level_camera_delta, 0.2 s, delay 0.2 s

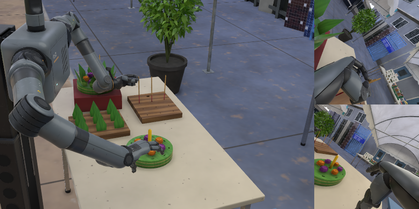R -20 866 1194, 31 87 39, 69 -49 54, 96, tips 17 -13 122, 29 106 123, 6 107 125, -18 107 121. L -72 862 1921, 100 -3 -5, -5 -23 -97, 0, tips 17 -36 108, 24 -51 109, 6 -44 70, -13 -40 62. Base. Camera 1038, 1 47 88, 100 -3 0

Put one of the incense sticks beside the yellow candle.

R500500500t500500500i500500500m500500500r500500500 L500482500500500500501t502494497i500506497m500500496r500500496 B500500500
